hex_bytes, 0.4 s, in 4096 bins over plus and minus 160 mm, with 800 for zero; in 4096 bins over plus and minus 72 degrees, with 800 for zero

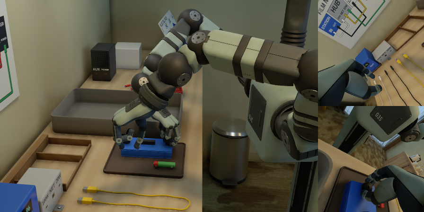R 37 581 1043, 1 100 0, 80 -1 -60, 18, tips 13 25 104, 20 55 105, 5 56 105, -8 36 47. L -62 409 716, 0 100 0, 100 0 5, 11, tips 13 -23 104, 13 -56 105, 5 -37 62, -8 -34 56. Base. Camera 630, 0 40 92, 100 -1 0

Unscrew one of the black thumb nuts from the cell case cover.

7E17F27F5804806386F698037D081780781D80D8008208148008008007F7800802800800800DBC800800800800800800800800800800800800800800800
